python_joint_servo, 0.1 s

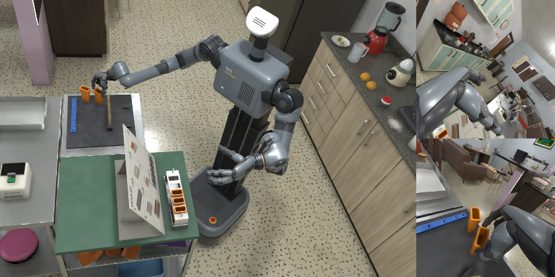R joints -17 41 14 98 7 -73 96, 396 -654 977, 26 -1 -97, -8 -100 -1, 34, tips 17 11 124, 26 79 125, 6 44 75, -13 40 67. L joints 15 20 18 135 54 -76 80, 556 217 1363, 34 -93 -16, -92 -36 14, 96, tips 17 13 122, 29 -106 123, 6 -107 125, -18 -107 121. Torso joints 823. Base. Camera 1258 572 2351, -58 -33 -75, -65 74 17
right.servo_j([-0.298, 0.711, 0.239, 1.702, 0.115, -1.281, 1.667])
right.gripper.move(0.034)
right.move_thumb(0.017, 0.011, 0.124)
right.move_index(0.026, 0.079, 0.125)
right.move_middle(0.006, 0.044, 0.075)
right.move_ring(-0.013, 0.040, 0.067)
left.servo_j([0.264, 0.344, 0.311, 2.360, 0.939, -1.331, 1.405])
left.gripper.move(0.096)
left.move_thumb(0.017, 0.013, 0.122)
left.move_index(0.029, -0.106, 0.123)
left.move_middle(0.006, -0.107, 0.125)
left.move_ring(-0.018, -0.107, 0.121)
torso.move(0.823)
base.move(0.000, 0.000, 0.000)

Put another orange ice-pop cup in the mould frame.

right.gripper.move(0.029)
right.move_thumb(0.017, 0.014, 0.124)
right.move_index(0.026, 0.074, 0.125)
right.move_middle(0.006, 0.043, 0.074)
right.move_ring(-0.013, 0.040, 0.066)
